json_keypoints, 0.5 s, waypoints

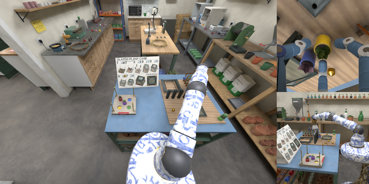R 594 -334 951, -8 -1 -100, 27 -96 -1, 48, tips 0 -33 146, 28 16 146, -28 16 146. Base. Head 0 49. Camera 18 151 1605, 66 0 -75, 0 -100 0
{"arm": {"points": [603.1, -332.3, 1070.4, 584.6, -300.8, 951.1, 603.4, -366.6, 950.4], "thumb": [0.0, -32.5, 146.4], "index": [27.6, 15.8, 146.1], "middle": [-28.0, 16.1, 146.3]}, "base": [0.0, 0.0, 0.000], "head": [0.000, 0.849]}

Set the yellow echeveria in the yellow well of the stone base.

{"arm": {"points": [603.4, -332.3, 1058.4, 585.8, -303.1, 939.0, 603.4, -364.6, 938.5], "thumb": [0.0, -29.0, 146.4], "index": [25.1, 14.3, 146.1], "middle": [-25.0, 14.6, 146.3]}, "base": [-0.1, -0.1, 0.000], "head": [-0.002, 0.849]}
